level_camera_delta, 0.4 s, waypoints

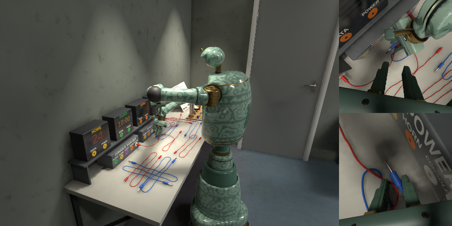R -114 731 1488, -27 90 -34, -78 0 63, 25. L -101 517 1422, -6 95 32, 98 0 20, 26. Base. Camera 753, -1 34 94, 100 2 0

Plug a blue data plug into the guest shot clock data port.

R498499499500500500500 L500500500500500500500 B500500500
